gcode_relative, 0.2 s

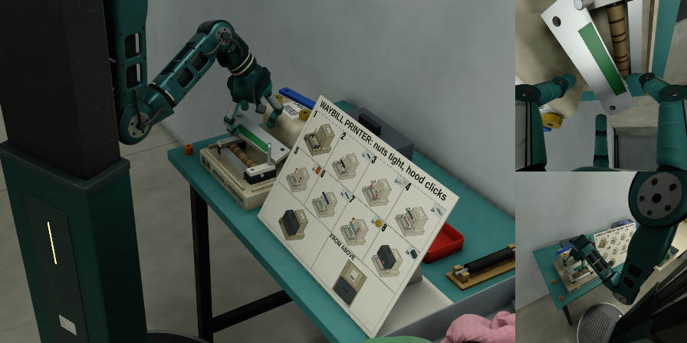R 371 -59 139, 24 16 -96, -38 92 6, 76, tips 0 -47 153, 40 23 153, -40 23 153. Base. Camera -843 -955 994, 68 49 -55, 59 -81 0

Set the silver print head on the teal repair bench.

G91 G1 X0.3 Y0.3 Z-1.7 A0.0 B0.0 C0.0 S75.9
